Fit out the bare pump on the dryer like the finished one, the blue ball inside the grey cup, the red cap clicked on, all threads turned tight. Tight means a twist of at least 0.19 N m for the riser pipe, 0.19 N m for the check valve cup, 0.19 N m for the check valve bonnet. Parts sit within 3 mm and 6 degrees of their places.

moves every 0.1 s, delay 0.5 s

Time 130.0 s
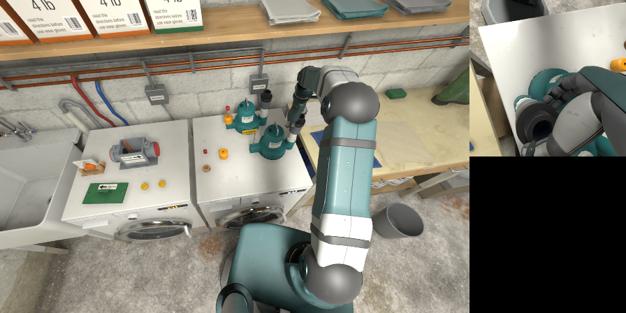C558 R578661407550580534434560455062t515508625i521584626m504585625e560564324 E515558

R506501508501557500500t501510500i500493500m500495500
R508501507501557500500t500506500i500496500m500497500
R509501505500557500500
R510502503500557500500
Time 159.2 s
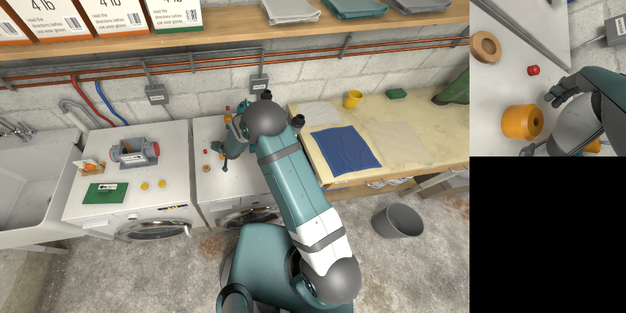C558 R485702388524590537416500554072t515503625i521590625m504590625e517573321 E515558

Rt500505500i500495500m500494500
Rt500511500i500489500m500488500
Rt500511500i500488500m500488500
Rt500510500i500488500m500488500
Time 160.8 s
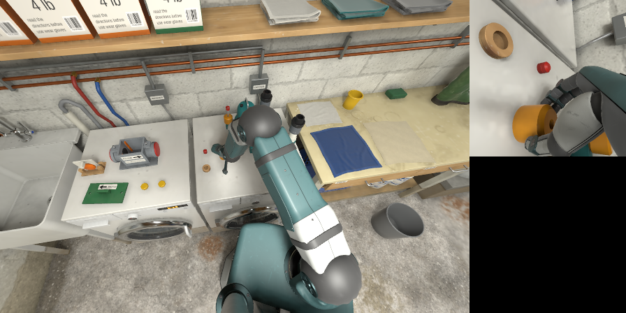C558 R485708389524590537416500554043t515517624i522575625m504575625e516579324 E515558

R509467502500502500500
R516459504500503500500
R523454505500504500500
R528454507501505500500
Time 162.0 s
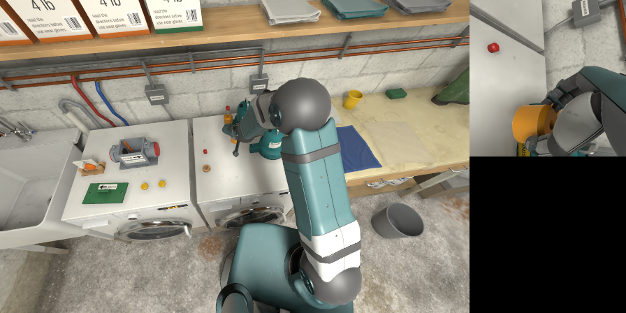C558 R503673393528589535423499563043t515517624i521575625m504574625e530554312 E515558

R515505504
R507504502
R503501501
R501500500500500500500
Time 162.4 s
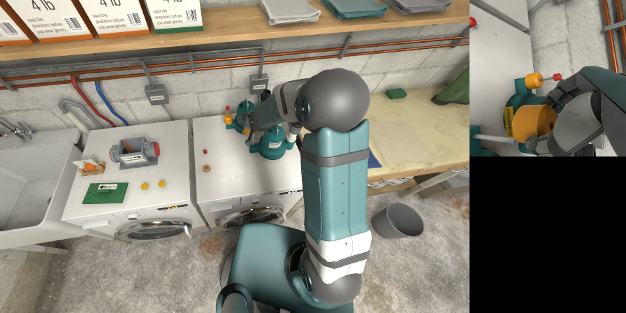C558 R520663398532589532430499572043t515517624i521575625m504574625e538547307 E515558

hold
hold
R500502500500499499500
R500504500501499499500
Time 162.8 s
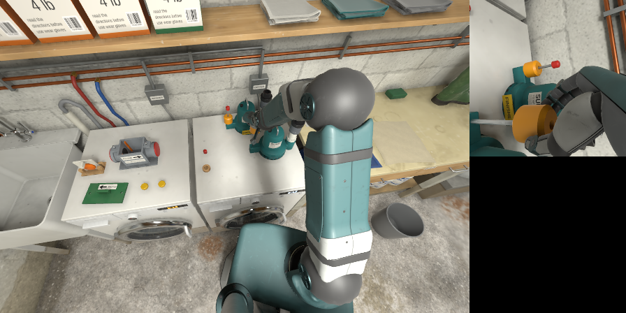C558 R525664399533589531433499574043t515517624i521575625m504574625e541548308 E515558

R500508500501499499500
R500510500501498498500
R500510501
R500509500
R500507500
R500504500
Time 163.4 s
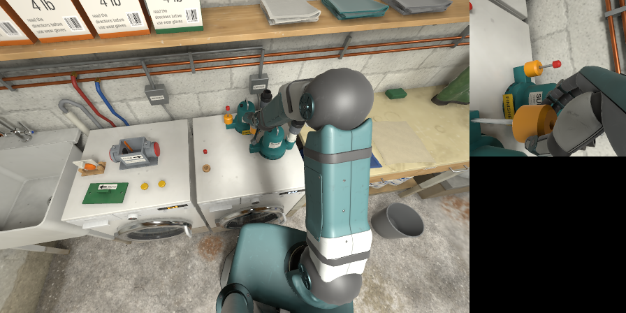C558 R525665399534589532432500573043t515517624i521575625m504574625e541548309 E515558

hold
hold
hold
R500506500
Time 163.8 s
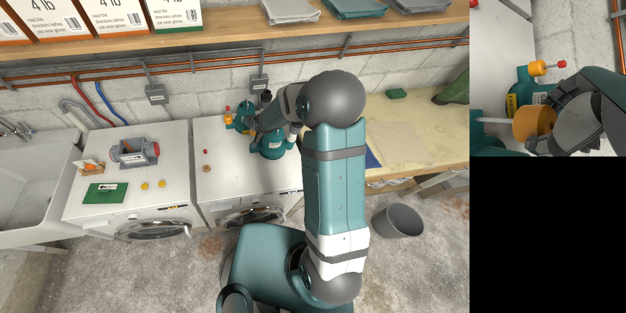C558 R525669399535588533431500572043t515517624i521575625m504574625e540550311 E515558

R500514500
R500525500
R500533500
R500539500
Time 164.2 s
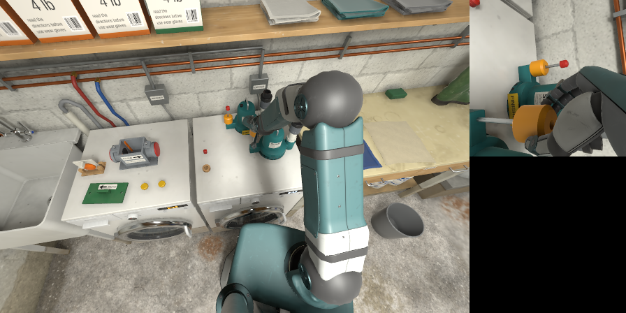C558 R525670399535588533431500572043t515517624i521575625m504574625e540551312 E515558

R500539500
R500533500
R500526500
R500516499
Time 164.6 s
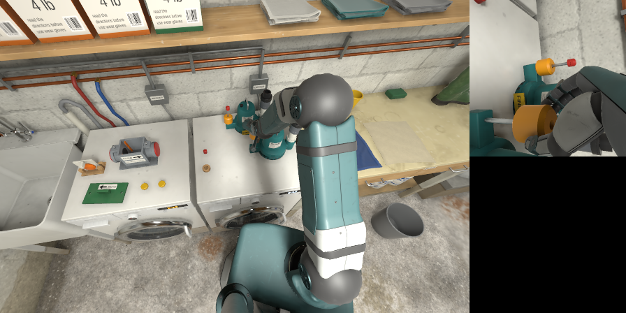C558 R525679399535588533431500572043t515517624i521575625m504574625e539557317 E515558

R500508500t501514498i500490499m500494498
R500503500t500505500i500497500m500498500
Rt500499500i500501500m500501500
Rt500497500i500503500m500503500
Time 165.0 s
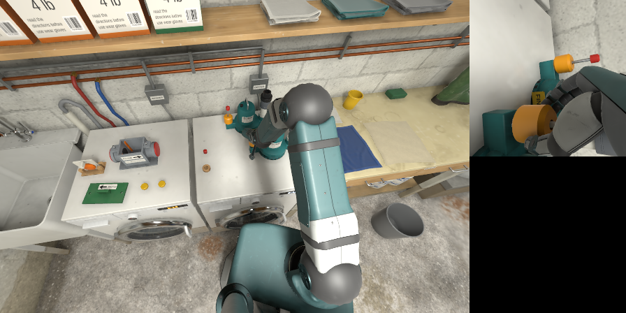C558 R525693399535588533431500572043t515516624i521574625m504574625e538567324 E515558

Rt500495500i500505500m500505500
Rt500490500i500511500m500513500
Rt500493500i500509500m500510500
Rt500497500
Ri500501500
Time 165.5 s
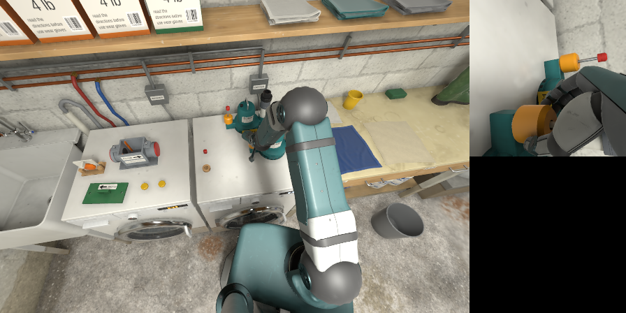C558 R525695400534588533431500572045t515515625i521575625m504574626e537568326 E515558

hold
hold
hold
R500495500
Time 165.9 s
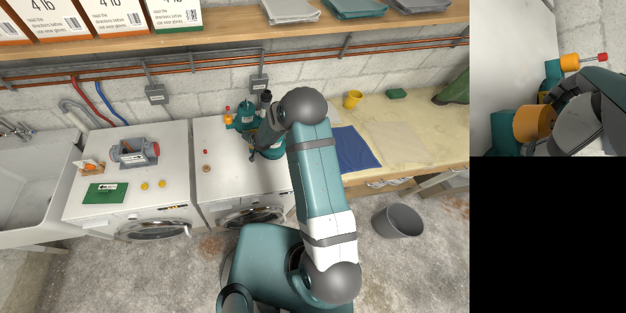C558 R525696399535588533431500572063t515507625i521585625m504585626e537569325 E515558

R500488500
R500478500
R500469500
R500462500
R499459500t500506500i500494500m500494500
R493460499499501502500t500512500i500488500m500488500
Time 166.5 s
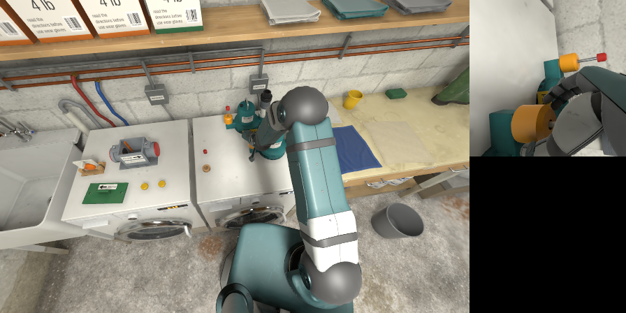C558 R525694399535588533431500572064t515507625i521586625m504587625e537567324 E515558

R484465499497502504500i500488500m500488500
R470476499496503507500t500501500i500499500m500499500
R458489498495503509500t500508499i500495499m500498499
R450502497494503510500t500503500i500498500m500497500
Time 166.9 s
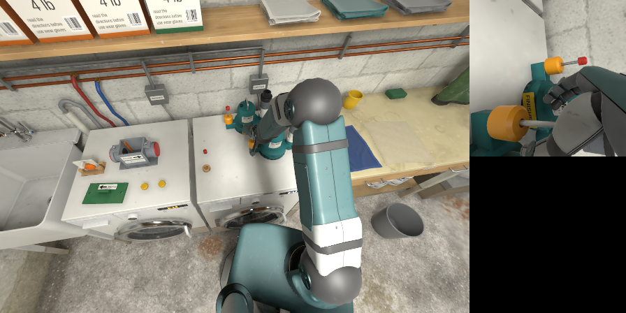C558 R525681399534588533431500572064t515507625i521586625m504586625e538559319 E515558

R447512497493504510500t500504500
R446519497492504510500t500504500i500496500m500497500
R446523497493505510500t500501500i500499500m500499500
R447526497493505510500t500499500
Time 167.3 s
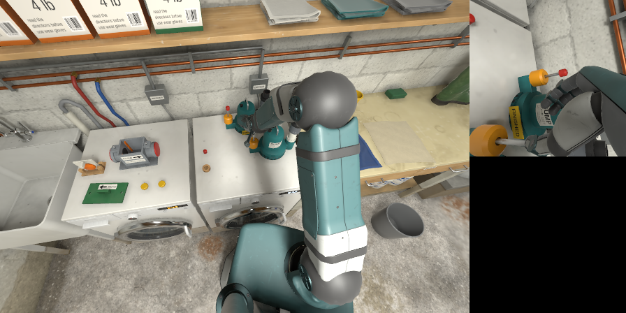C558 R516669399528592528433498574045t515516625i521576626m504577626e537551312 E515558

R448529496493506509500t500498500
R451532496493506509500i500501500
R455535497493506508500
R461537497494504506500
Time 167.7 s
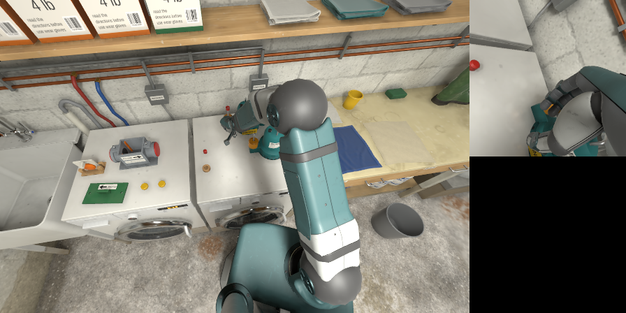C558 R494674397517597517438497578035t515522624i521572625m504573625e529556313 E515558

R469536497496502504500
R480528498
R489518499
R496508499
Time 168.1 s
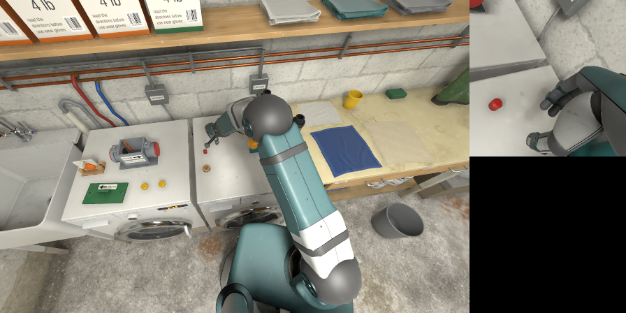C558 R470689395504600504446499584037t515521624i521572625m504573625e516571319 E515558

hold
R500500500
R500500500
R500501500500500500500
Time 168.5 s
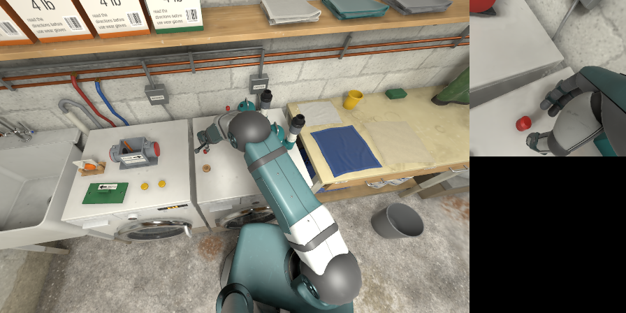C558 R461701394500600500448501585037t515521624i521573625m504573625e511581321 E515558

R498506502
R497512504
R497521506
R497526505
R499521503
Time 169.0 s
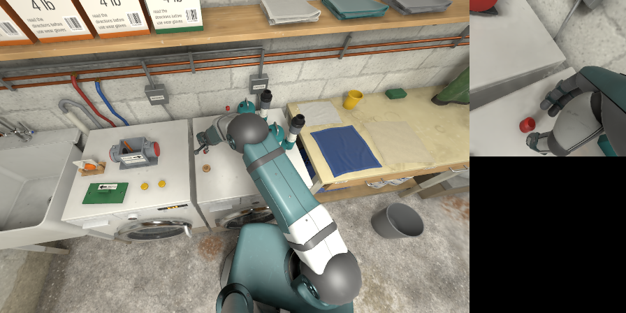C558 R460702394500600500447500585037t515521624i521573625m504573625e510583322 E515558

R500512501
R500506500
hold
hold
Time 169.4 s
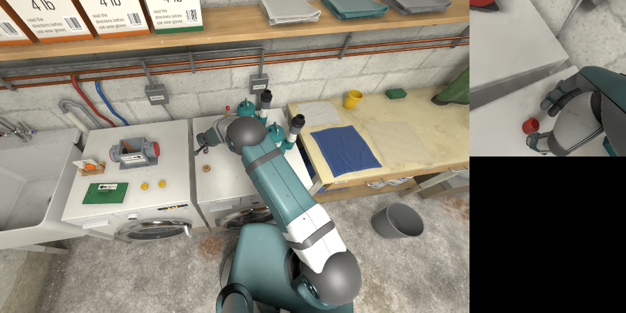C558 R459707396500600500447500585037t515521624i521573625m504573625e509589323 E515558

Rt500506500i500494500m500494500
Rt500512500i500488500m500488500
Rt500512500i500488500m500488500
Rt500503500i500497500m500499500
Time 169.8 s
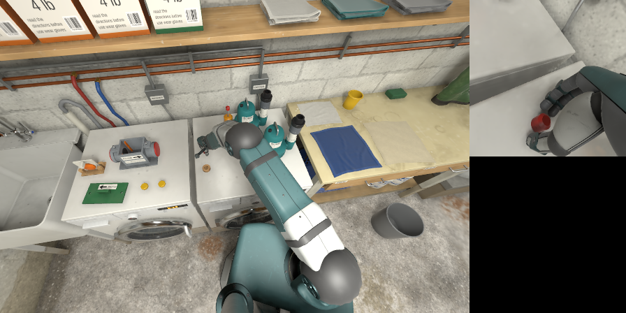C558 R459714396500600500447500585037t515521624i521573625m504573625e508595325 E515558

Rt500504499i500497499m500499499
Rt501509497i500495498m500497498
Rt501513496i500491497m500494498
Rt500508498i500494498m500496499
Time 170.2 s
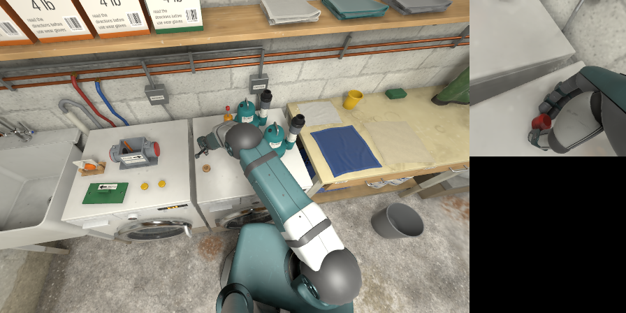C558 R459714396500600500447500585018t515530625i521563626m504563626e508595325 E515558

hold
hold
R501494500i499495499
R503486500
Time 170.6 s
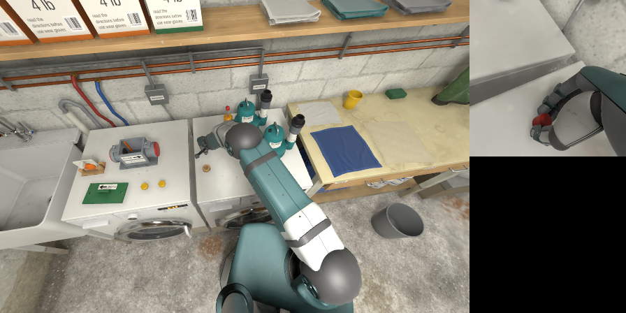C558 R459714396500600500447500585015t516532624i521562625m504563625e508595325 E515558

R509475500500501500500
R516466500500502500500
R526459501500504500500
R535457501500505500500t501509498
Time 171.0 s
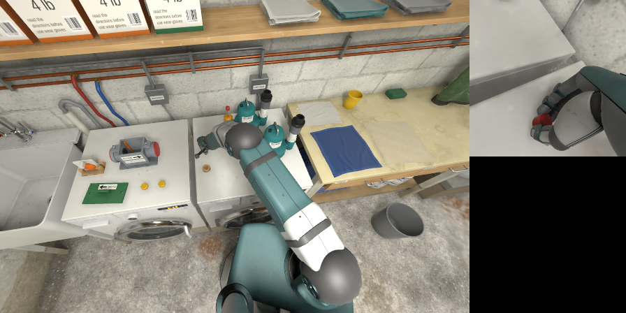C558 R459713396500600500447500585015t515532624i521561625m504562625e508594324 E515558

R542458501500506500500t501510497i500494498m501496499
R546461502500507499500t501511497i500493498
R549464502499508499500m501495498
R551466502499508499500m500495498
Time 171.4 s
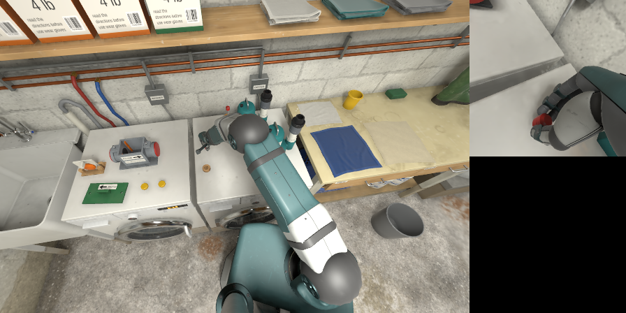C558 R463702397500600501449499586015t515532624i521561625m504562625e510586323 E515558

R553468502500508499500
R554471503500509499500
R556474503500510500500
R556479503500510500500
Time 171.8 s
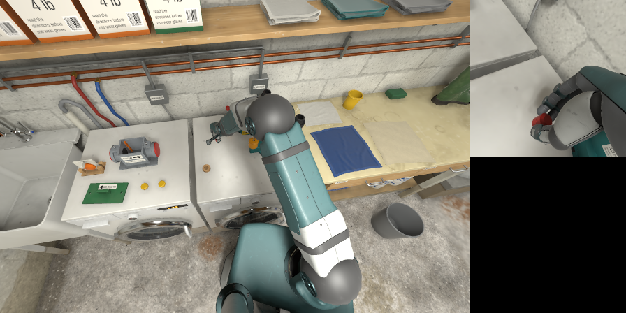C558 R481685397500600501457499590014t515532624i522561625m504562625e520569320 E515558

R552489503500509499500
R546498503500508499500
R533505502499506499500
R520507501
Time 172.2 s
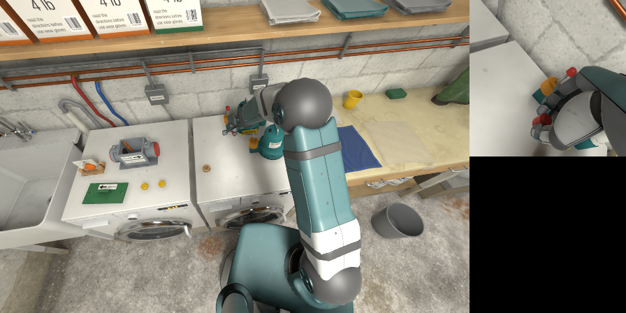C558 R502672398500600501469499595014t515532624i522561625m504562625e531556315 E515558

R509505501500501500500
hold
R501500500500500500500
hold
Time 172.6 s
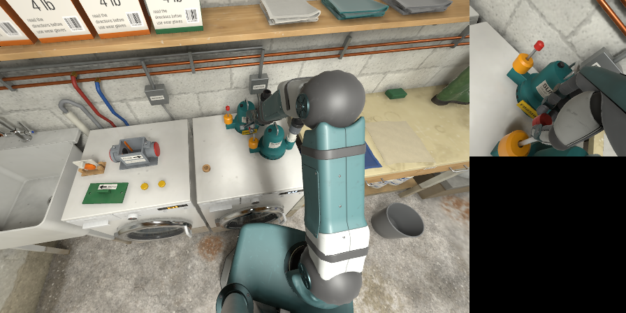C558 R522668399501600501481499598014t515532624i522561625m504562625e541551312 E515558

hold
R501502500
R500504500501499499500
R500507500502498499500
R500509499
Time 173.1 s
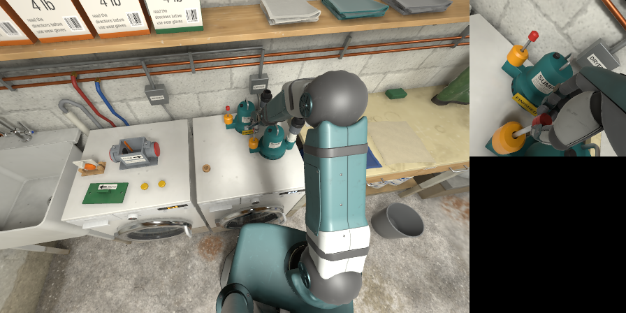C558 R526670399501600501483500599014t515532624i522561625m504562625e543552313 E515558

R500508499501499499500
R500507500
R500505500
R500503500
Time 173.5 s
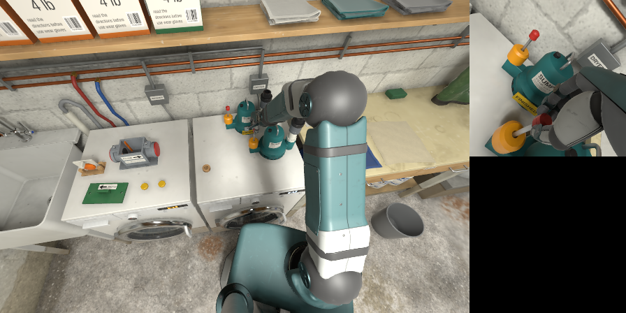C558 R526671399502600502482499598014t515532624i522561625m504562625e543552314 E515558

hold
R501501500
hold
hold
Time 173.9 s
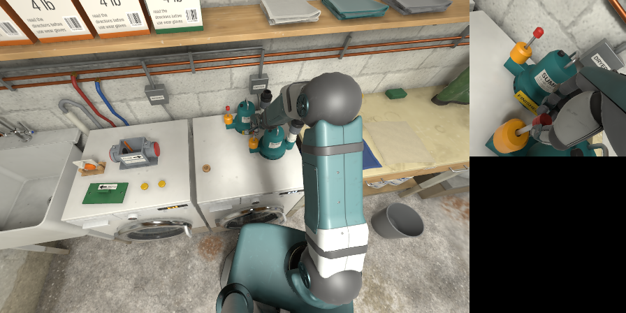C558 R526674399503600503481498598014t515532624i522561625m504562625e542554315 E515558

R500501500t501506498i499496498m500496498
R500502500
R500502500
R500502499t501505499i500497499m500498499
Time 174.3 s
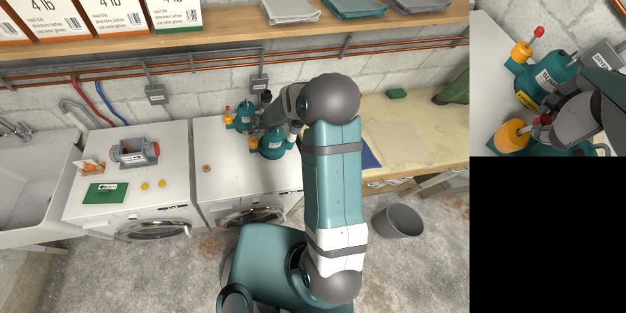C558 R526675399503600503481498598014t515532624i522561625m504562625e542554316 E515558

Rt500502500i500499500m500499500
Rt500499500i500501500m500501500
R501500500t500497500i500503500m500503500
Rt500495500i500505500m500505500
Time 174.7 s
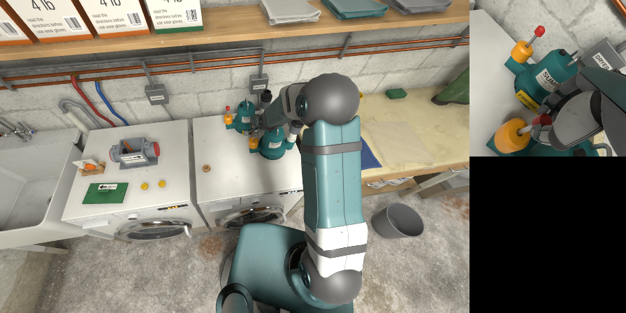C558 R526675399503600503481498598015t516531624i521561625m504561625e542555316 E515558

Rt499493500i500508500m500508500
Rm500506500
Ri500503500
hold
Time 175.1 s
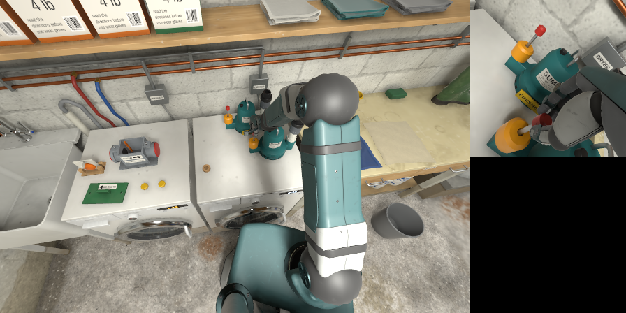C558 R526676399503600503481498598017t516531624i521562625m504563625e542555316 E515558

hold
Rm501500500
hold
hold
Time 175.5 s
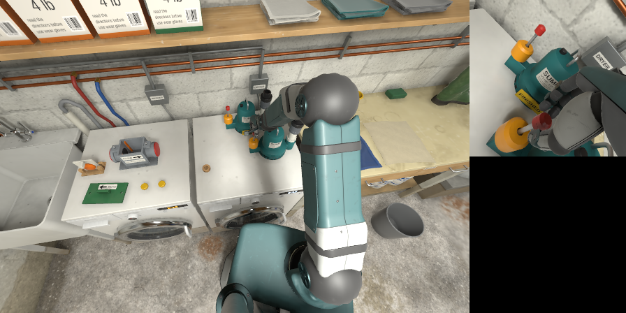C558 R526676399503600503481498598032t515524624i521570625m503571625e542555316 E515558

R500496500
R500491499
R501485497500501500500
R503483495499502501500
R507488491498503501500
R509495488498504502500
R507501490499503502500
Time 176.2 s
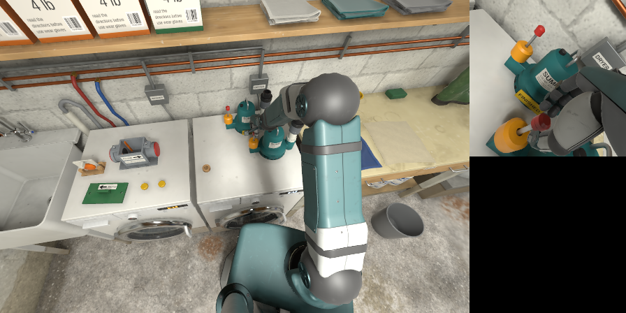C558 R526675399503600503481498598032t515523624i521570625m504571625e542555316 E515558

R505504494499502501500
R503504497
R501503499
hold
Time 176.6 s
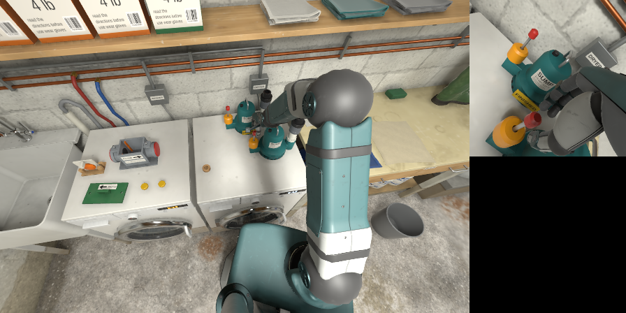C558 R528669396501600501485499599032t515523624i521570625m504571625e544550311 E515558

hold
hold
R500499501
R500498502
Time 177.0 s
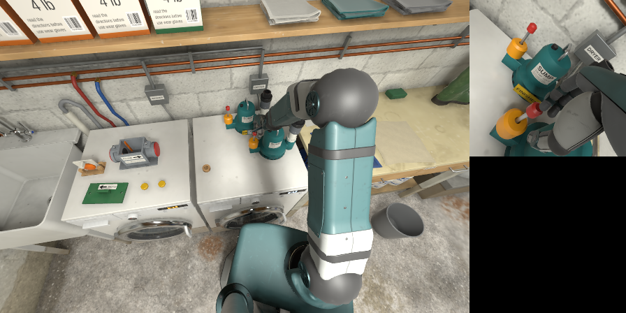C558 R529671394500600500487500599032t515523624i521570625m504571625e544549311 E515558

R500500501
R500503500
hold
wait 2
R501499500
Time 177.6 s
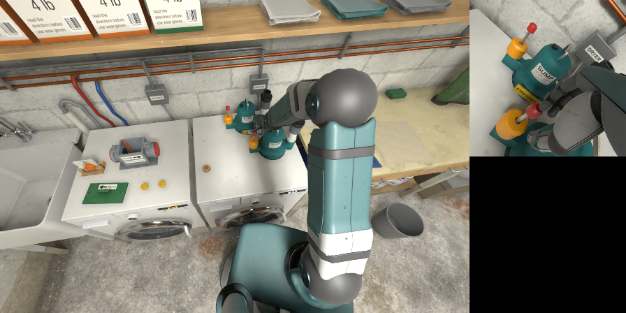C558 R529670394500600500487500599032t515523624i521570625m504571625e544550311 E515558

Ri500501501
R500500501
R500502501
R500502500
hold
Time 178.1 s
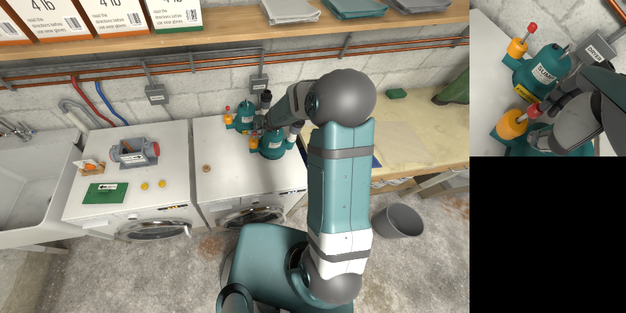C558 R529671394500600500487500599032t515523624i521570625m504571625e544550312 E515558

hold
R500500499
R501499499i500501499
R501500499
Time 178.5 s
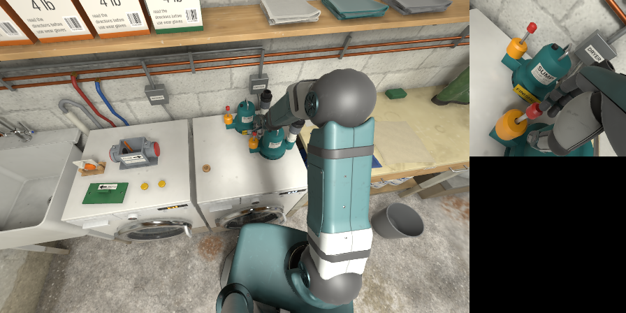C558 R529671395500600500487500599032t515523624i521570626m504571625e544550312 E515558

R500501500
R500502500
hold
Ri500500501
hold
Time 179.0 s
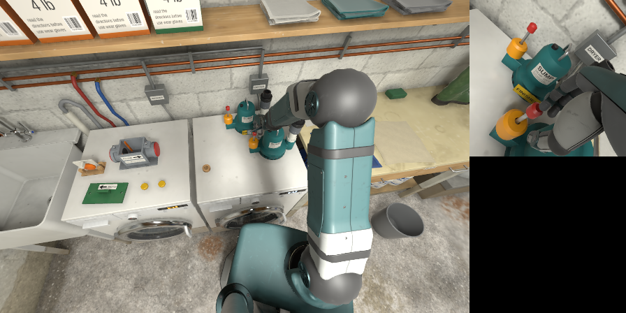C558 R529671394500600500487500599032t515523624i521570625m504571625e544550311 E515558

hold
R501502500
R501504500
R502506499
R503509499
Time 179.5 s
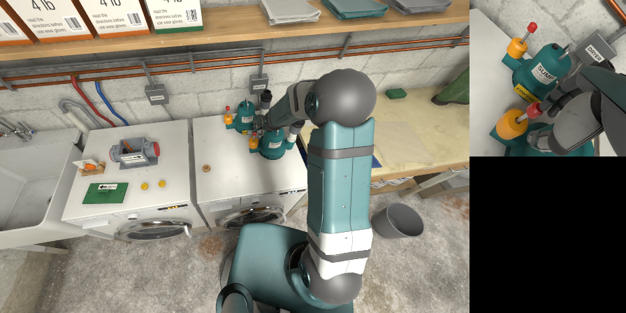C558 R529671394500600500487500599032t515523624i521570625m504571625e544550312 E515558

R504511499499501500500
R504514498
R504515497
R505515497
hold
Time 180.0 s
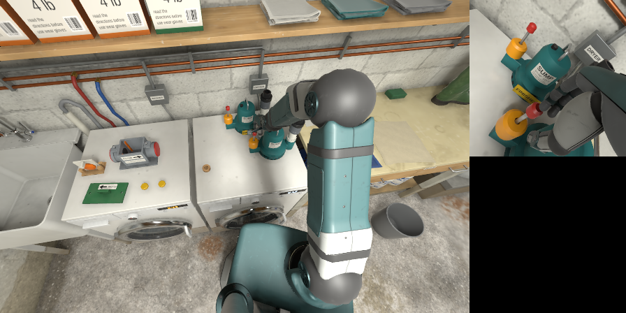C557 R529671395500600501487499599032t515523624i521570625m504571625e544550312 E515558

Ri499502502
hold
hold
R505511498i499503502
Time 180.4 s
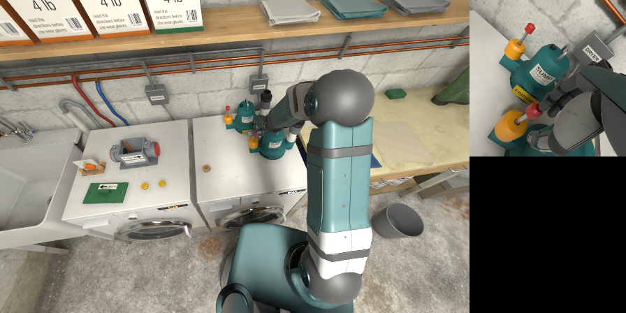C557 R529672396499600503488497599032t515523624i522569625m504571625e544551313 E515558

R505507499
R502502502
R499497506497499499500
R495498511498498499500
R492502513i500501499
R493508510i501499498
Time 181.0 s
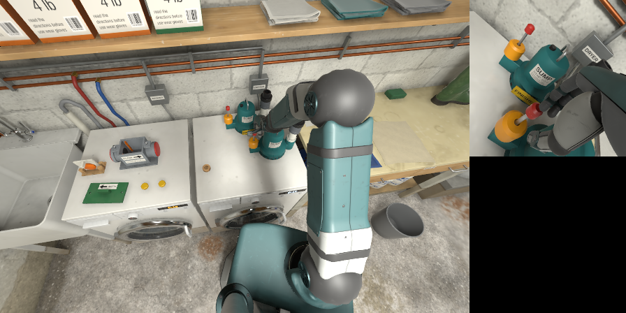C557 R529672395499600503488496599032t515523624i521570626m504571625e544550313 E515558

R496513506500499500500i501499499
R498513503
R499510501
hold
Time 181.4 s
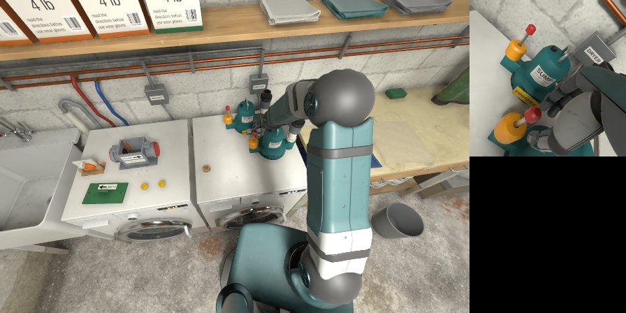C558 R528671397500600500486500599033t515523624i520572627m504571625e544551312 E515558

hold
hold
Rt500511500i500487500m500489500
hold
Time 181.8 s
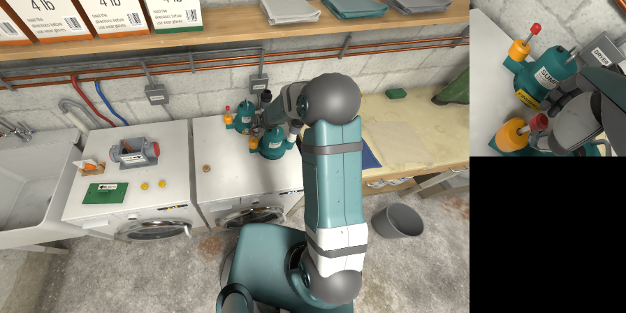C558 R526675400500600500485500599033t515523624i521571626m504571625e542555316 E515558

Rt500510500i500493499m500490500
Rt500498500i500498499
Rt500503498i499494498m500500499
Rt501508497i499491498m500498498
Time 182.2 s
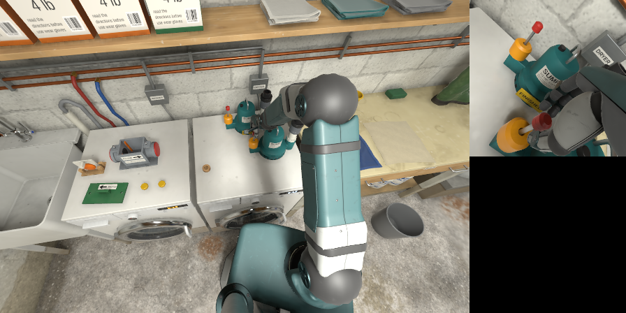C558 R526676400500600500485500599032t515523624i521571626m504570625e542555317 E515558

Rt501509497
hold
hold
hold
hold
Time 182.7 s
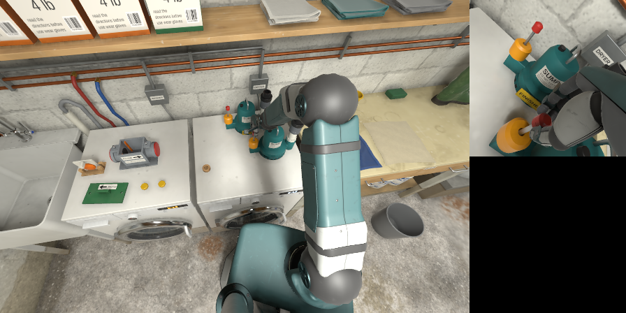C558 R526676400500600500485500599016t515530624i521561626m504562625e542555317 E515558

R500498499
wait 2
Rt500507498i500494498
Rt500502500i500498500m500499500
Rt500499500i500501500m500501500
Rt500497500i500503500m500503500
Rt500495500i500505500m500505500
Rt500492500i499510499m500508500
Rt500496500i499507499m500506500
Rm500503500
R501499500
